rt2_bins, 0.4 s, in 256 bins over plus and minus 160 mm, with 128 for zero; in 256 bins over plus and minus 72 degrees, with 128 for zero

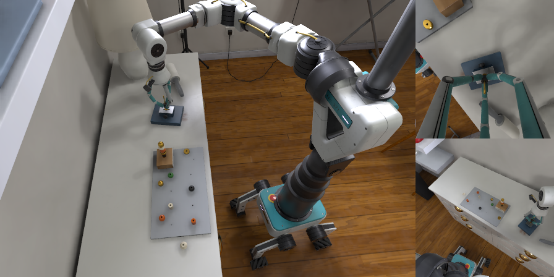R 524 -406 879, 0 0 -100, 37 -93 0, 10, tips 0 -12 199, 10 5 199, -10 6 199. Camera 533 337 1689, -14 -54 -83, -96 26 -1

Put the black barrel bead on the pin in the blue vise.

0 128 128 124 128 128 128 255 128 128 128 128 129 128 128 128 128
